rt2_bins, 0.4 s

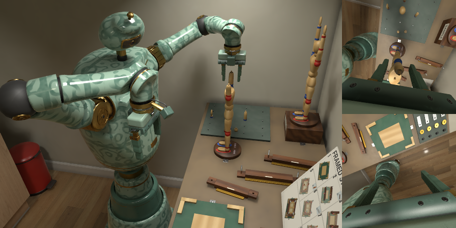R 300 -290 407, 1 0 -100, -1 -100 0, 110. L 418 274 363, 0 0 -100, 99 12 0, 53. Base. Camera 665 -896 953, -36 76 -54, 92 38 -7

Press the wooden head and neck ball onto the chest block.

0 128 128 128 128 128 128 0 128 129 149 128 128 128 132 128 128 128
